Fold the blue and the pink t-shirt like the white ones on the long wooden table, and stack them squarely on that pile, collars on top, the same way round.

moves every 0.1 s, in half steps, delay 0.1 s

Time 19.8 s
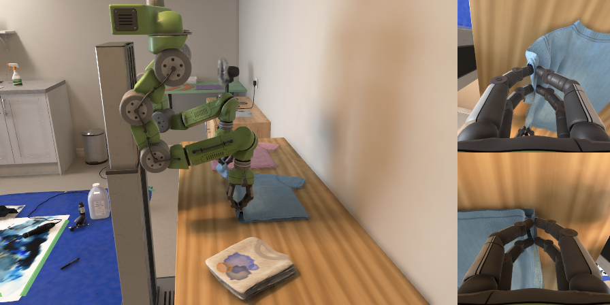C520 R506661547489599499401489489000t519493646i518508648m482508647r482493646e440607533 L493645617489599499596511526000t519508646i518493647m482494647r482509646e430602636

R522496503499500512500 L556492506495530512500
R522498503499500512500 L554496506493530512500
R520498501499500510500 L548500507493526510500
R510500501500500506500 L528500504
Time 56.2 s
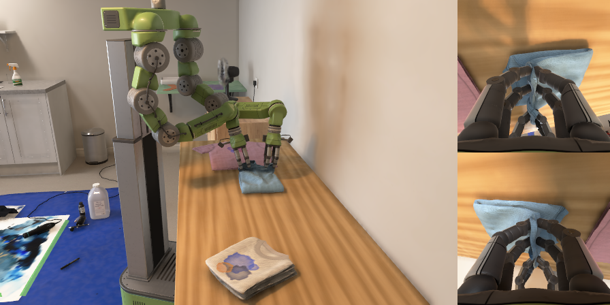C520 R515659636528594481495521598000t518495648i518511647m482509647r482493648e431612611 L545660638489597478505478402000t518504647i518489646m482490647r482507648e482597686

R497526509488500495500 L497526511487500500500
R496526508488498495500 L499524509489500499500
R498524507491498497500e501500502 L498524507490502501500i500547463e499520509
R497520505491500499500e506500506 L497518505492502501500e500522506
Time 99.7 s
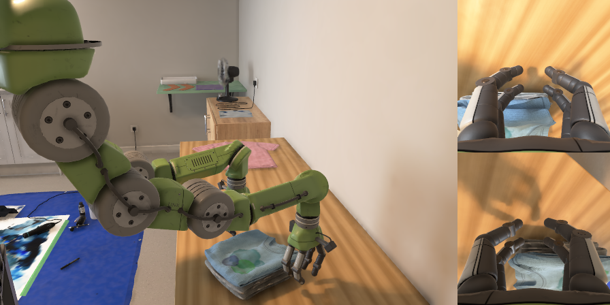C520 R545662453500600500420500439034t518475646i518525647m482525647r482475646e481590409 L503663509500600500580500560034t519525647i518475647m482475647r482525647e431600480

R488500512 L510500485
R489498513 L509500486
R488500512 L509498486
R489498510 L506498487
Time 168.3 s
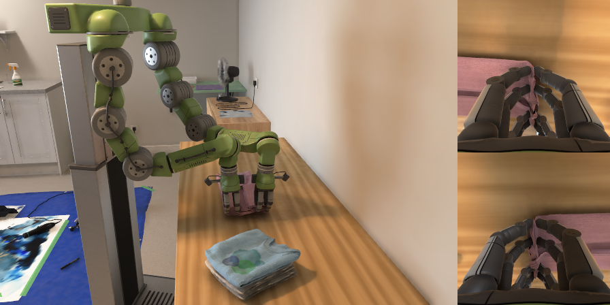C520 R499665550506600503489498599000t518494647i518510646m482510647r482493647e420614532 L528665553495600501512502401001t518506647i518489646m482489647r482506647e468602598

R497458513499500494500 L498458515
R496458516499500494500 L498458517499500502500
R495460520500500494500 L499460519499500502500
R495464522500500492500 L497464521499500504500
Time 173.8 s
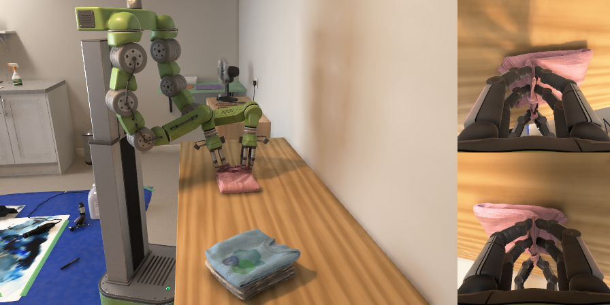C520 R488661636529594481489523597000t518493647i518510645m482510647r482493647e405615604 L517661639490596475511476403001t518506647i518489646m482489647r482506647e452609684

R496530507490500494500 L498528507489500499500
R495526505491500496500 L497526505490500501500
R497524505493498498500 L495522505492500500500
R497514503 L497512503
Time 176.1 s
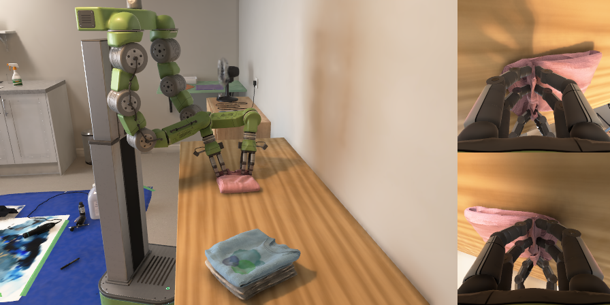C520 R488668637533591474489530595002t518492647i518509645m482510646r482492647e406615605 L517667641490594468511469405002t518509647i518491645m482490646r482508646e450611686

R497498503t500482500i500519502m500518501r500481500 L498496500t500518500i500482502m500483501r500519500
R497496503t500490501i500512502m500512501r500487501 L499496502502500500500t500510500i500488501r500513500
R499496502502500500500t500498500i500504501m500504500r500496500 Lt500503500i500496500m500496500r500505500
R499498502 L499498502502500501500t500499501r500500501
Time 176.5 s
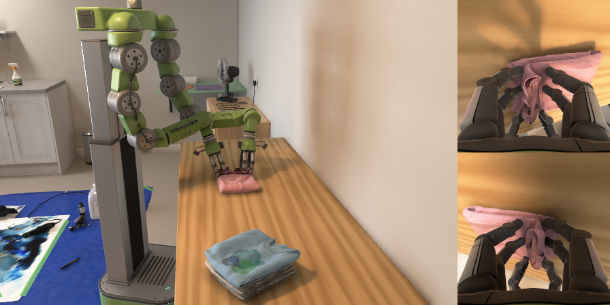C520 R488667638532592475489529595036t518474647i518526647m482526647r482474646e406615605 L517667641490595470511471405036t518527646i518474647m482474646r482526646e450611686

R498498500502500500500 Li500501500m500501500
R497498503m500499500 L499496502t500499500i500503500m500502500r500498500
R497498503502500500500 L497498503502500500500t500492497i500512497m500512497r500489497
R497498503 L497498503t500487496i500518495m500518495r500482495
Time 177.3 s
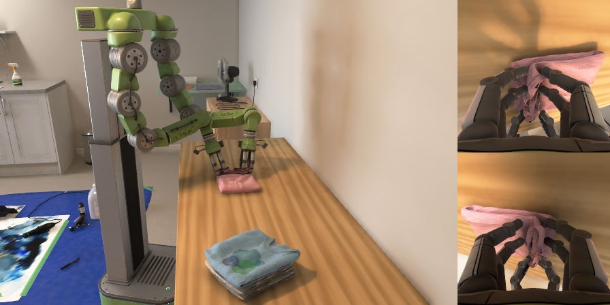C520 R488666639532592477489528595034t518475647i518525647m482525646r482475646e406615605 L517667642489595471511472405029t518523646i518478646m482478646r482522646e450611686

Lr500502500
hold
R498500500502500500500 L496498501502500500500
R497500505504500501500 L495498505504500501500
R496498509507500502500 L497498511506500500500
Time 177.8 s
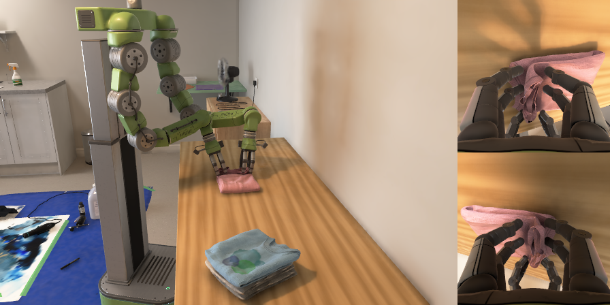C520 R488667639532592478489527596034t518475647i518525647m482525646r482475646e406615605 L517666643489595472511473404033t518524646i518475647m482475647r482525647e450611686

R495498514507500502500 L495498514506500500500
R496496516509500502500 L496498516508500500500
R496496516509500502500 L496496516511500501500
R497494513509500502500 L495494514511500501500
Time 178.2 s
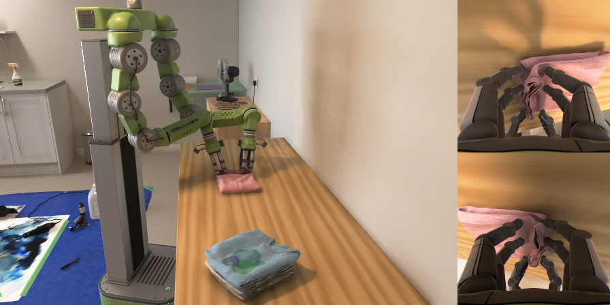C520 R487666643530594483489522597034t518475647i518525647m482525646r482475646e407615605 L517666646489597477511478403033t518524646i518475647m482475647r482525647e450611686

R497494513511500501500 L497492511511500501500
R497490511511500501500 L497490511511500501500
R496488507511500503500 L496488509510500499500
R497484505509500504500 L495484505510500499500
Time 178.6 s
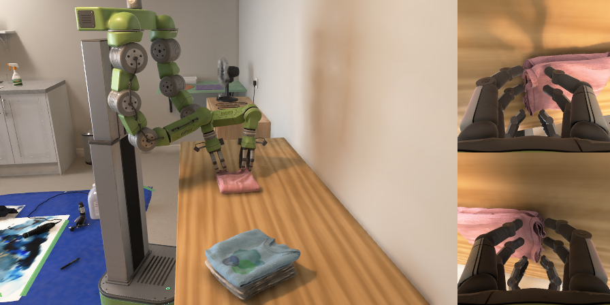C520 R487664646529595489489515598034t518475647i518525647m482525646r482475646e407615605 L516664649488598484512485402033t518524646i518475647m482475647r482525647e451610686

R497478503510502506500 L497476503510502499500
R499470502508502506500 L497468503510500499500
R499464502507500504500 L496464501508500500500
R498464500507500504500 L496464501508500500500
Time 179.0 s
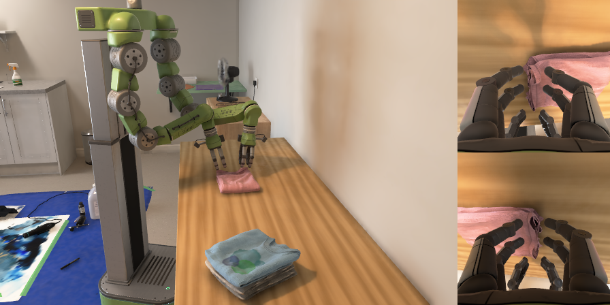C520 R487659647525597495489508599034t518475647i518525647m482525646r482475646e408614606 L516659650489599490511492401033t518524646i518475647m482475647r482525647e452608684

R498464500507500504500 L498464500508500500500
R498470499505500503500 L498472499506500500500
R498484499502500501500 L498484499
hold
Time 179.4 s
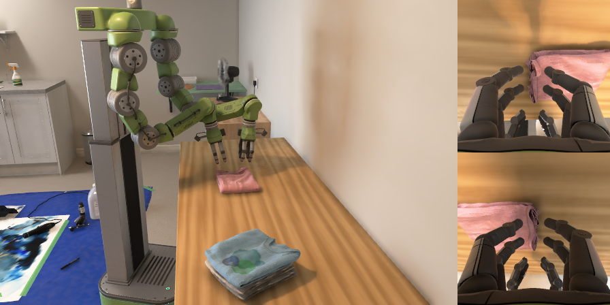C520 R487653647523597499489503599034t518475647i518525647m482525646r482475646e409613606 L516653651489599495511496401033t518524646i518475647m482475647r482525647e453606683

hold
hold
B501494500
B503481500
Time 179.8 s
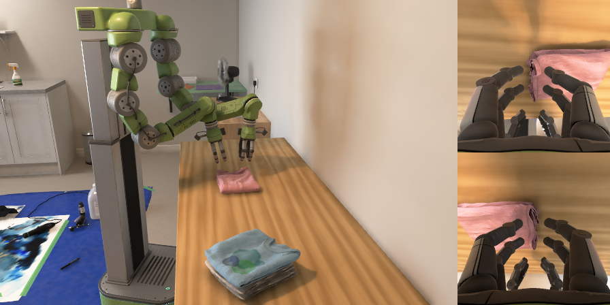C520 R487653647523597499489504599034t518475647i518525647m482525646r482475646e409613606 L516653650488599495511496401033t518524646i518475647m482475647r482525647e453606683

B505467500
B506459500
B506461499
B505472499
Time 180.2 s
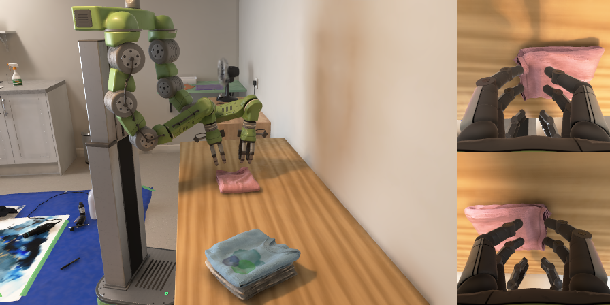C520 R486653634523597499489503599034t518475647i518525647m482525646r482475646e408613591 L515653637489599495511496401033t518524646i518475647m482475647r482525647e452606667

hold
hold
hold
R496498507
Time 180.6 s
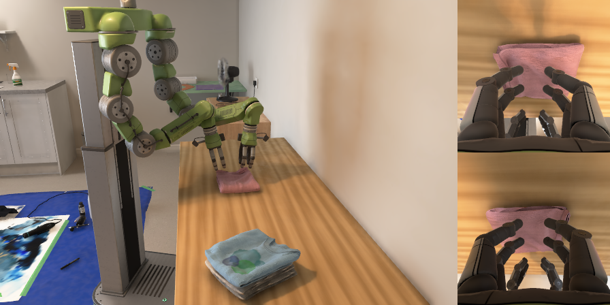C520 R486653628523597499489503599034t518475647i518525647m482525646r482475646e409613588 L516653631488599495511497401033t518524646i518475647m482475647r482525647e452606665

hold
hold
hold
hold
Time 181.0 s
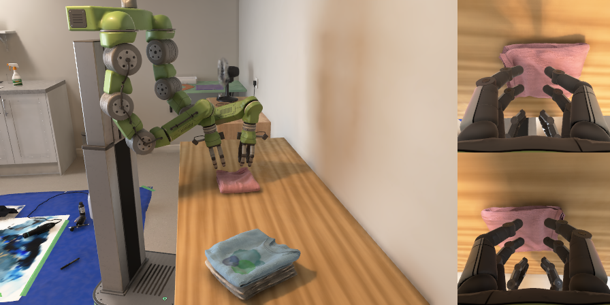C520 R486653628523597500489503599034t518475647i518525647m482525646r482475646e408613588 L515653631489599495511497401033t518524646i518475647m482475647r482525647e452606665

hold
hold
R500500485500500502500 L500498485502500500500
R508500465503500505500 L506500467504500499500
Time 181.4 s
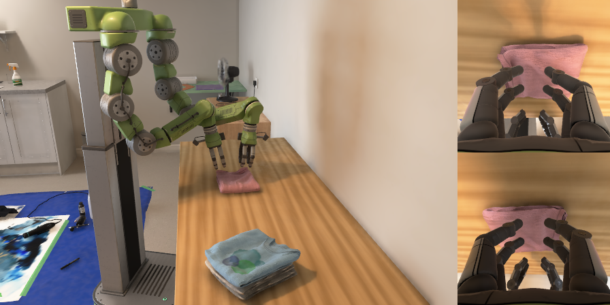C520 R486653629523597499489503599034t518475647i518525647m482525646r482475646e409613588 L515653632488599495511496401033t518524646i518475647m482475647r482525647e453606664

R515502453504500509500 L511502454506500499500
R516506450504500509500 L512504451506500499500
R514508451504500509500 L514506449505500497500
R512510451504500509500 L510508452505500497500
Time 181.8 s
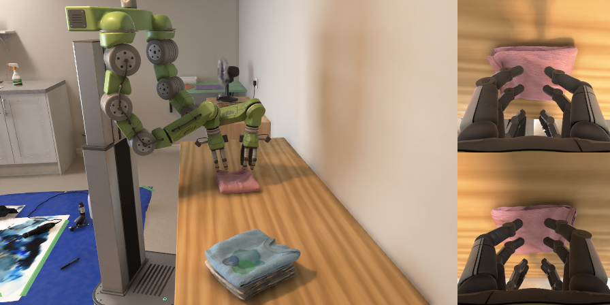C520 R489653620517599502489500599034t518475647i518525647m482525646r482475646e410613587 L518654623489599499511500401033t518524646i518475647m482475647r482525647e457603658

R510510452504500509500 L508508452505500497500
R510512452505500511500 L506510453505500497500
R508516452502500510500 L505516453505500497500
R507520455502500508500 L505520455503500497500
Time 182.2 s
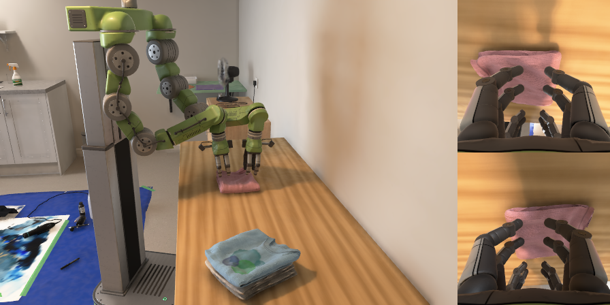C520 R492656610509599506489495599034t518475647i518525647m482525646r482475646e413612586 L521656614491600503511504401033t518524646i518475647m482475647r482525647e461600652

R504526460 L502524460503500495500
R503530464501500504500 L501528465
R498532469 L498530469501500496500
R500526475500500502500 L498524476501500496500
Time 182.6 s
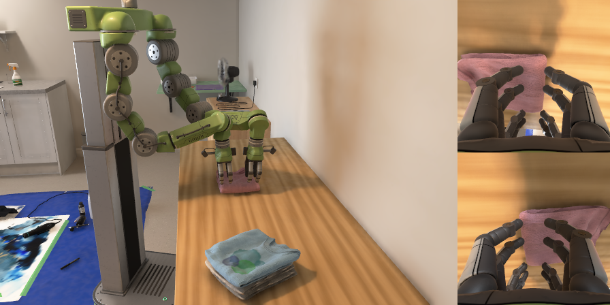C520 R493662602505600507489494599034t518475647i518525647m482525646r482475646e413613585 L522662606493600506511506401033t518524646i518475647m482475647r482525647e463598647

R498516484 L496514485
R498506492 L497506495
hold
hold
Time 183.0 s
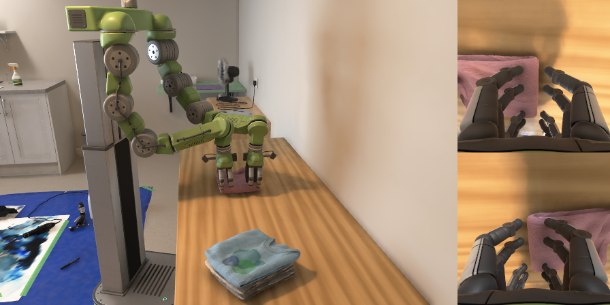C520 R493665600504600507489493599034t518475647i518525647m482525646r482475646e413613584 L522665603494600506511507401033t518524646i518475647m482475647r482525647e463598645

hold
hold
L498496499
hold
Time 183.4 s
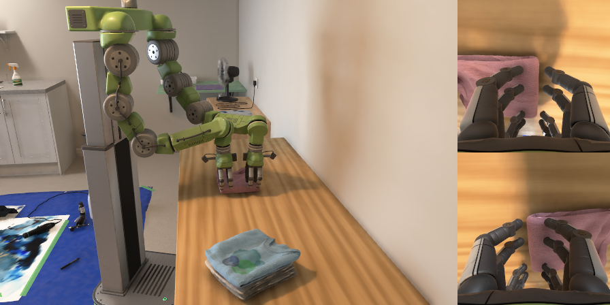C520 R493665600505600507489494599034t518475647i518525647m482525646r482475646e413613584 L522664603494600506511507401033t518524646i518475647m482475647r482525647e463598646

hold
hold
R498506499 L498506500
R500512500 L498512500
R500516500 L498514500
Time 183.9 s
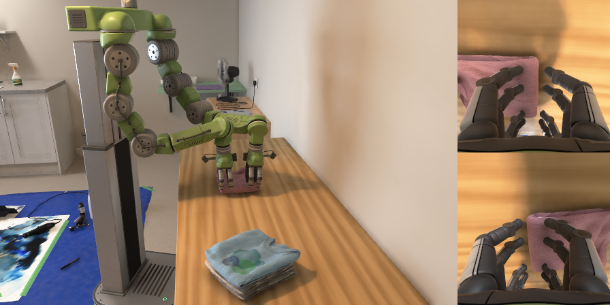C520 R493666600504600507489494599034t518475647i518525647m482525646r482475646e413614584 L522666603494600506511507401033t518524646i518475647m482475647r482525647e463597645

R500516500 L498516500
R498516499 L498516500
R500514498 L498516500
R500514500 L498514500
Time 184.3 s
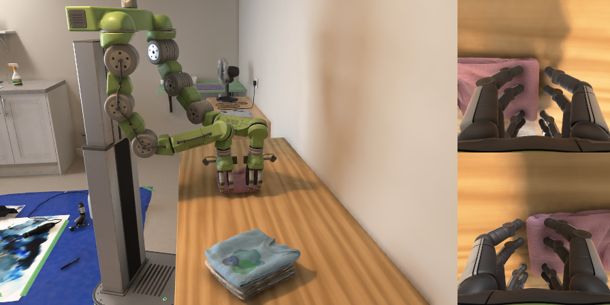C520 R493669600504600507489493599034t518475647i518525647m482525646r482475646e413614584 L523669603494600506511507401033t518524646i518475647m482475647r482525647e464597645

R500516500 L499516502
R498516500 L499514502
R498514499 L498514500
R498512499 L498512500
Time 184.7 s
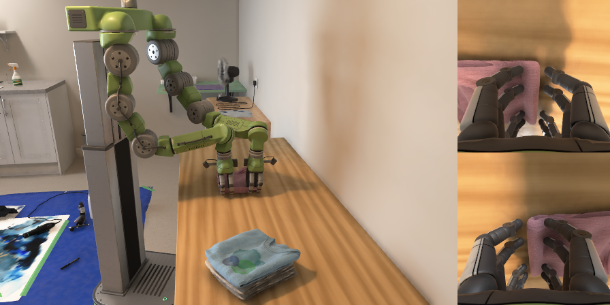C520 R494671600505600507489493599033t518475647i518524646m482524646r482475646e414614584 L523671603494600506511507401033t518524646i518476647m482476647r482525647e464597645

Li500499500
hold
Rm500502501
Rt500503500i500499501m500499501r500503500 Lt500497500i500502500m500502500r500497500
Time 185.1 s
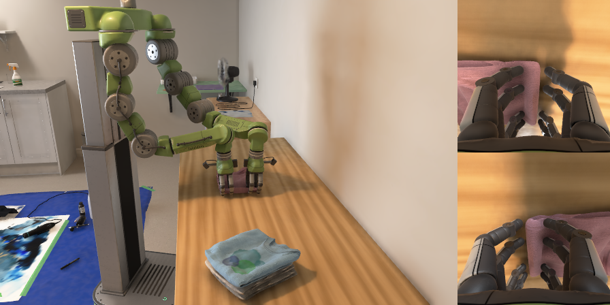C520 R494672601505600508489493599033t518475647i518524646m482524646r482475646e414614584 L523672603494600506511507401033t518524646i518475646m482475646r482525647e465596644

R498508499t500505500i500497501m500496501r500505500 L497508505t500495500i500504500m500504500r500495500
R497508503t500505500 L496508509i500504501r500495500
R497508505t500505500i500497501m500495500r500505500 L496508509t500495500m500504501r500495500
R497510505t500505500i500497501m500495500r500505500 L496508509498500500500t500495500i500503501m500503501r500495500
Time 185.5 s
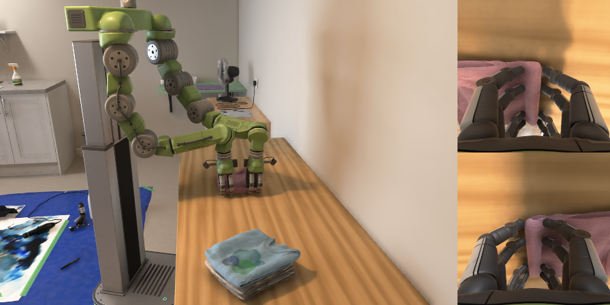C520 R494671601505600508489493599025t518480647i518521646m482520647r482479647e414614584 L523672604494600506511507401025t518520646i518479646m482479646r482521647e464597645

R497510505496500499500t500505500i500497501m500495500r500505500 L496508509t500495500i500504501m500503501r500495500
R497508505t500505500i500497501m500496500r500505500 L497508511498500500500t500495500m500504501r500495500
R497510505t500505500i500498501m500496500r500505500 L497508511t500495500i500503501m500504501r500494500
R497510505t500505500i500498501m500496500r500505500 L496510509t500495500i500504501m500504501r500494500
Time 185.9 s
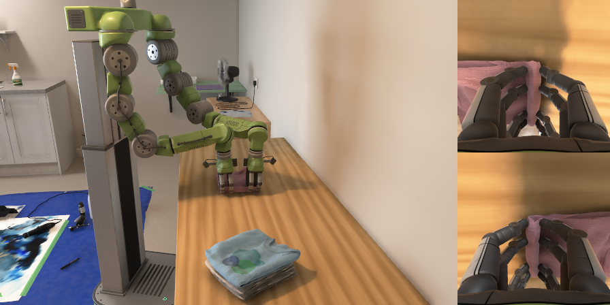C520 R494672603505600506489494599014t518486647i518515645m482514646r482484647e414614585 L523671606494600505512506401014t518514647i518484646m482484646r482516647e464598647

Rt500506500i500498502m500496501r500505500 L496510507t500494499i500504500m500504500r500494499
Rt500506500i500498502m500496501r500506500 Lt500494499i500504500m500505500r500493499
Rt500507499i500498501m500496500r500506499 Lt500493499i500505500m500505500r500492499
Rt500508499i500496501m500494500r500507499 Lt500499499
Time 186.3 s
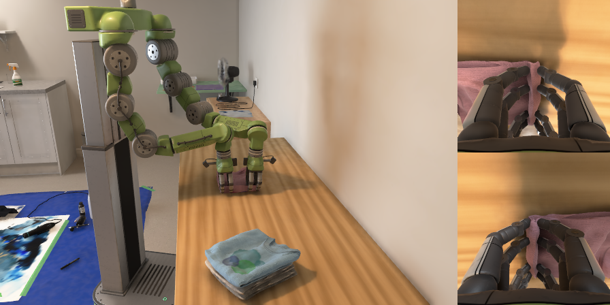C520 R494671603505600506489494599008t518489648i518513646m482512647r482486648e414614585 L523671606495600505512506401008t518511647i518486646m482487647r482513648e463599647

Rt500506499m500494500r500508499 Li500505500m500501500r500498499
Rt500503499i500501500m500498499r500503499 L495512503500502500500t500494498i500506498m500507498r500490496
Rt500511495i500488496m500486494r500515494 Lt500485494i500517492m500518492r500479490
Rt500519490i500478489m500475487r500526486 Lt500478490i500526486m500527486r500469484
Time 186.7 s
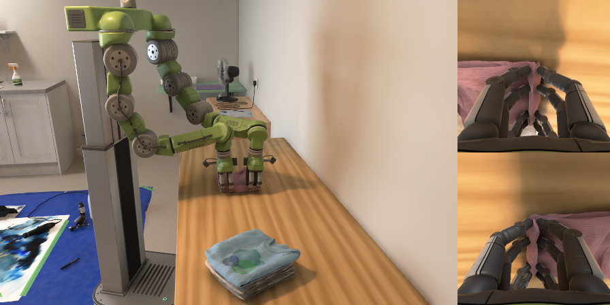C520 R494671604505600506488494599005t518492648i518513646m482511647r482487648e414614585 L523671607495600505511505401005t518510647i518489646m482489646r482511647e463599648

Rt500524487i500470484m500468482r500533481 L496510501t500480489i500527485m500528484r500470483
R496510499
Ri500472485m500470483
Lm500527485
hold
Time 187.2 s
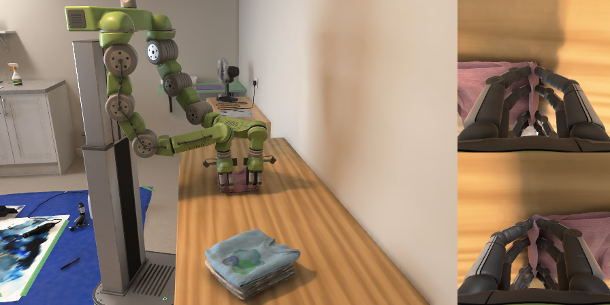C520 R494672604506600506489495599001t518494647i518511646m482509646r482489647e414614585 L523671607495600505511505401002t518507646i518489646m482490645r482509647e463599648

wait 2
R496502499 L494502501498500500500
R496494499498500500500 L494494501
R496486499 L496486501499500502500
R494478501 L496478501
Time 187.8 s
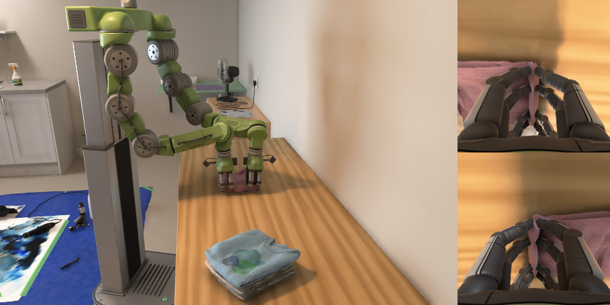C520 R494670604505600505489496599001t518494647i518511646m482509646r482489647e414614585 L523670607494600504511505401002t518507646i518490646m482490645r482509647e462600648

R494474501500500498500 L494472501498500500500
R496472501 L495470503498500500500
R496468501498500499500 L497468503
R499466502498500499500 L499466502499498502500
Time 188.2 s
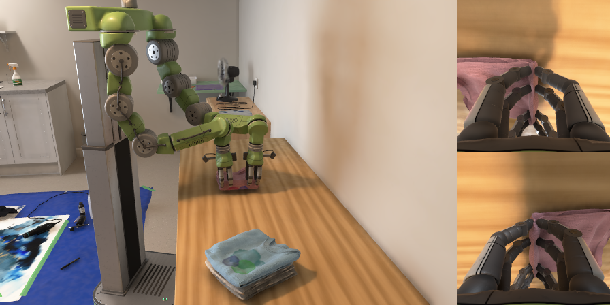C520 R493663604507600504489497599001t518494647i518511646m482509646r482489647e413613585 L522663607494600503511503401001t518507646i518490646m482490645r482509647e462600649

R497464503498498499500 L499462504496498501500
R499460502496498499500 L498460507496498501500
R497456505493498498500 L496454507496498501500
R498452507493498498500 L496450507494498501500
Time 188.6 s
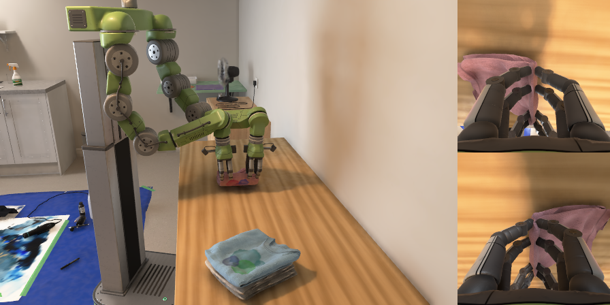C520 R493655605508600501487500599001t518494647i518511646m482509646r482489647e414612586 L522654609493600499513500401001t518507646i518490646m482490645r482509647e461600651

R497450505496498499500 L496450509494498501500
R499448502496496499500 L498448509494496501500
R499448502495494497500 L500448508496494501500
R500450500493490498500 L498450509496490499500
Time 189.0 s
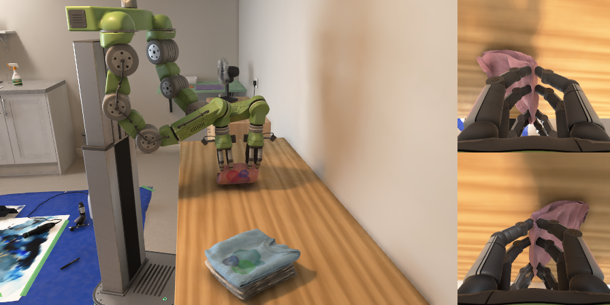C520 R494645606509600498485504599001t518494647i518511646m482509646r482489647e416609587 L522645610493600495515496401001t518507646i518490646m482490645r482509647e462599653

R501450498493488498500 L498448509494488500500
R501448498494488500500t500522488 L499448511494488500500
R503450497492488500500e518460508 L502448510493488498500e509492504
R505450495491486498500 L501450510493486498500
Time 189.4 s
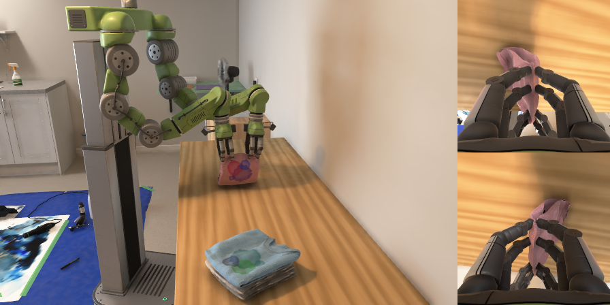C520 R495633606511599493475510596001t518494647i518511646m482509646r482489647e419603588 L523633613495599489525490404001t518507646i518490646m482490645r482509647e462597655

R506452492491486498500 L502450510493486498500
R506456492493484498500 L501454510494486500500
R509458494493480496500 L501456510493480498500
R508460492493476496500 L501460510493476498500
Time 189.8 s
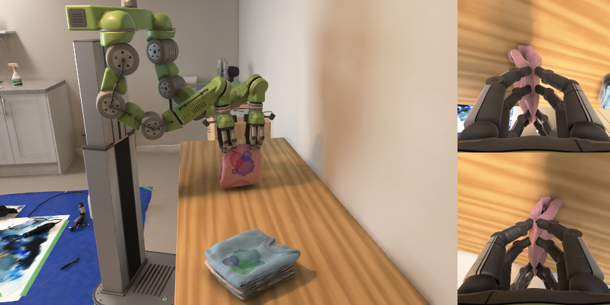C520 R497625605514599490465514593001t518495647i518511646m482509646r482489647e420596589 L524625615498599484534485407001t518507646i518490646m482490645r482509647e462595657

R512462489492474494500 L501462510493472496500
R513464486492472494500 L501464510492472494500
R516468483492470494500 L501466510492470494500
R518470481490470494500 L502466510492470494500
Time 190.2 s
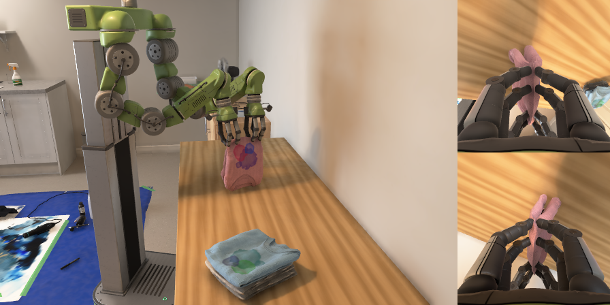C520 R500617602520597488448521583001t518495647i518511646m482509646r482489647e421592589 L525618617505597478551479417001t518507646i518490646m482490645r482509647e461595659

R522470482492472494500 L502470510493472496500
R522470482492472494500 L502472510493472496500
R523472484492470494500 L502472510492472494500
R523474484492470492500 L500472508492472494500
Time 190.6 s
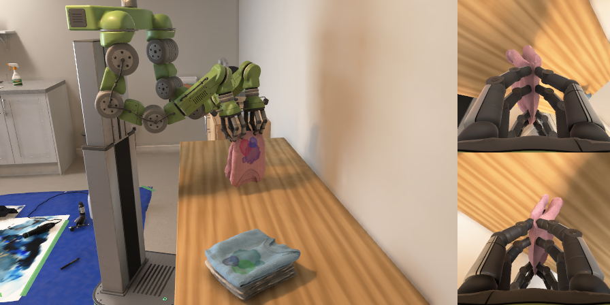C520 R506612599526596487433528569001t519495647i518511646m482509646r482489647e424590589 L527611619514596475566472431001t518507646i518490645m482490645r482509647e460596660

R521474486492472492500 L500474508493472496500
R520476489494472493500 L500476508495470495500
R522478490494472493500 L500476506496470493500
R522478490496472493500 L499478504498472492500
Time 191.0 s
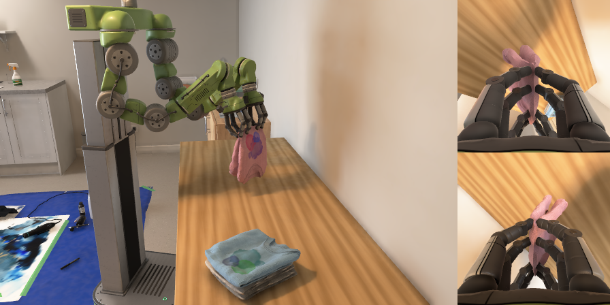C520 R512606597534593489421535551001t519495647i518511646m482509646r482489647e426589589 L528606621525593475579465449001t518507646i518490645m482490645r482509647e458598661

R523480492498472492500 L499480504498472492500
R523480492498474492500 L499480504499472494500
R523482492496474493500 L499480504500474494500
R521484495497474495500 L499480504500474494500
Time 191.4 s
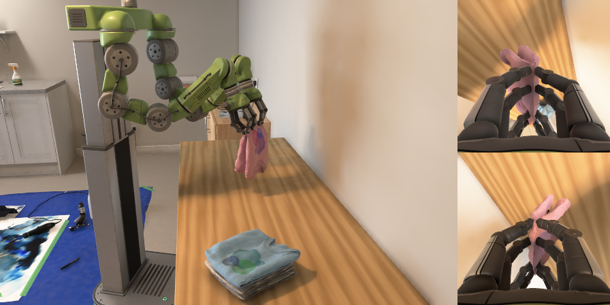C520 R517602596539592493415539536001t519495647i518511646m482509646r482489647e428589588 L529603622532592479585462463001t518507646i518490645m482490645r482509647e457598660

R521484495499476494500 L499482504498474492500
R524484496498476492500 L499484502499476494500
R522486496498478492500 L499486502499478494500
R521486495499478494500 L499486502499478494500
